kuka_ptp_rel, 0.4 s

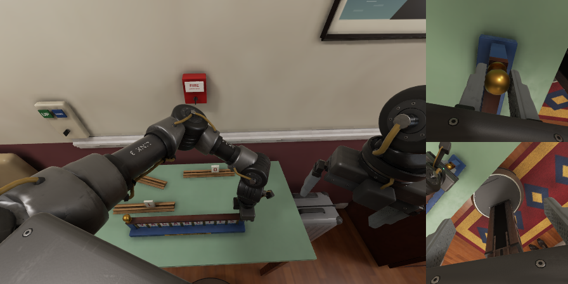R joints 141 23 -112 138 -54 30 -144, 363 -151 494, 0 0 -100, -18 -98 0, 110. L joints 78 -1 -114 91 -66 -13 111, 436 10 125, 0 0 -100, -95 -32 0, 27. Torso joints 934. Head 20 45. Camera 146 29 813, 66 24 -71, 34 -94 0

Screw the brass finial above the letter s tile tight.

R: PTP_REL {A1 0.05, A2 0.03, A3 0.03, A4 -0.01, A5 -0.01, A6 0.07, A7 -0.01}
L: PTP_REL {A1 4.52, A2 -2.45, A3 -7.43, A4 1.08, A5 7.31, A6 3.98, A7 -41.66}
L: GRIP(0.1)
